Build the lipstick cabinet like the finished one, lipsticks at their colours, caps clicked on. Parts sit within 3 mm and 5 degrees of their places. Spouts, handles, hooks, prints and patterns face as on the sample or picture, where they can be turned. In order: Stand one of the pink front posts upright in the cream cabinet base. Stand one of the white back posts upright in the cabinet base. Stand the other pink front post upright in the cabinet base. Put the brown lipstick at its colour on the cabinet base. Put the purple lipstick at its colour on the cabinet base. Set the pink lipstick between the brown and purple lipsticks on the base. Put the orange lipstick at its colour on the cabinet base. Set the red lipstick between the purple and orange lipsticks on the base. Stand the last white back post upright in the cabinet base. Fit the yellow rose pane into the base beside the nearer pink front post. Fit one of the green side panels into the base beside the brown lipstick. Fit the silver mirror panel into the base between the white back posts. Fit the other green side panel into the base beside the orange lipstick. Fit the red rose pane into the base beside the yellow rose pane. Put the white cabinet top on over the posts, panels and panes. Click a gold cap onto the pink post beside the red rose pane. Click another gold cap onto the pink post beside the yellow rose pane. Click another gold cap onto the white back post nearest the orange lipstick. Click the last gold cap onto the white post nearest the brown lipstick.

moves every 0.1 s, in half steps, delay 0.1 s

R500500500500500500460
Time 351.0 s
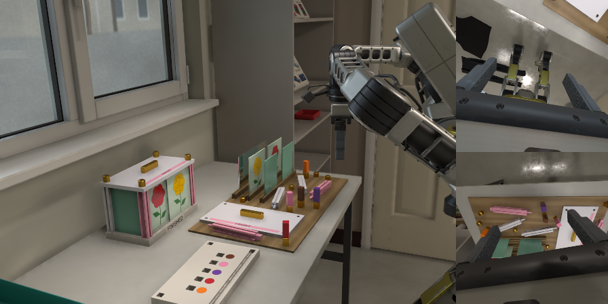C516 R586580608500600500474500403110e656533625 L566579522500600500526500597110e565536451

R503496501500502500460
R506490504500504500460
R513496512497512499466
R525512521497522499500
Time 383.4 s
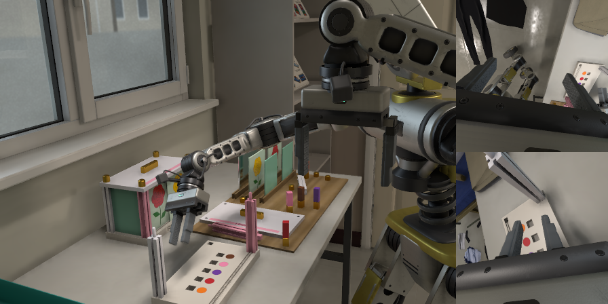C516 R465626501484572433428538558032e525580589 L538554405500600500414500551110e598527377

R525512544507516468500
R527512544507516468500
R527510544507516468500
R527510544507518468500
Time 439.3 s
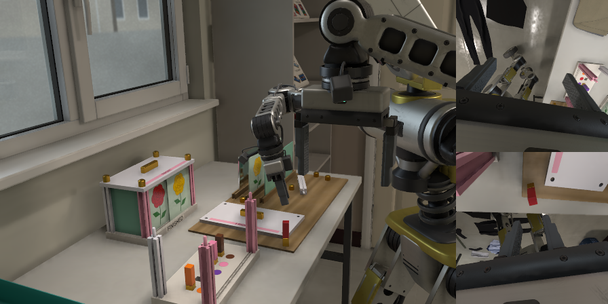C516 R534623541525597496515500599034e541561612 L538554405500600500414500551110e598527377

R501538502
R499518498500500500500
hold
hold
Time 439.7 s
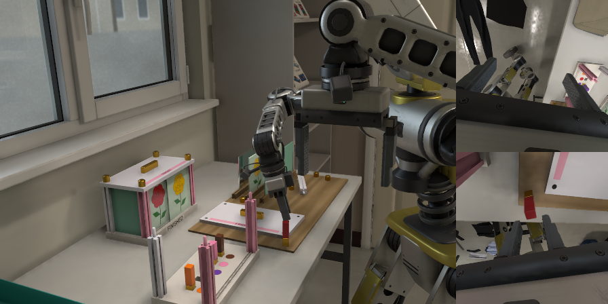C516 R535630541526597496515500599034e540562611 L538554405500600500414500551110e598527377

hold
R500508500
R501522502500502500500
R501538502
R500548500500502500500
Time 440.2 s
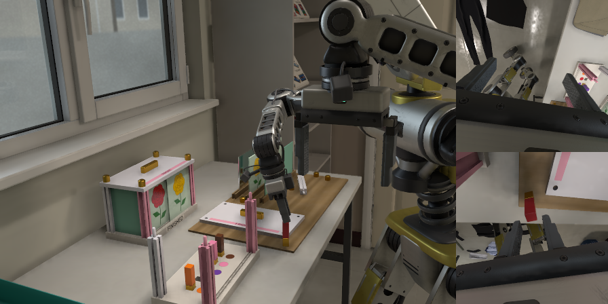C516 R535634541525597496516500599034e540563611 L538554405500600500414500551110e598527377

R500544500
R500530500
R500514500
hold
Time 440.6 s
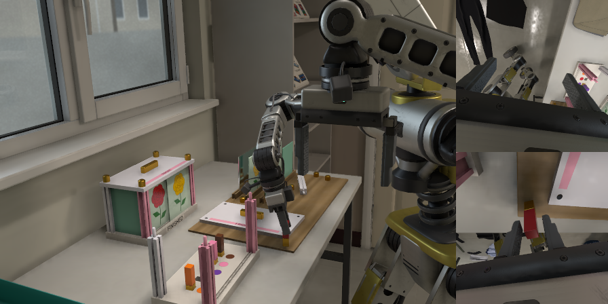C516 R535642541526597496516500599034e539566610 L538554405500600500414500551110e598527377

hold
R500498500500500500466
hold
hold
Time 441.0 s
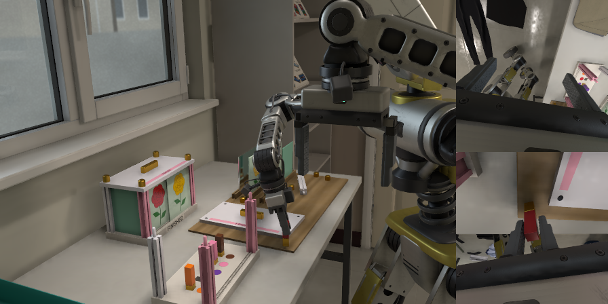C516 R535642541526597496516500599017e539566610 L538554405500600500414500551110e598527377

R500500500
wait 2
R500488500
R500472500
R500446500
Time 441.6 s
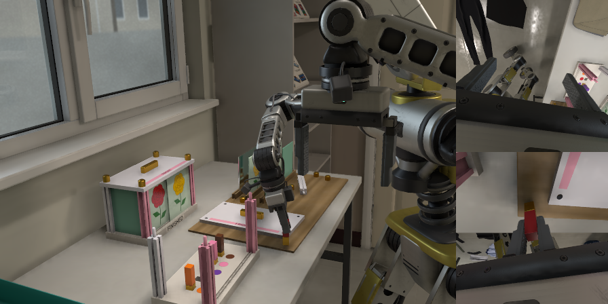C516 R535639541525597496516500599017e540565610 L538554405500600500414500551110e598527377

R500424500
R499406498
R497398497
R488398491502502499500
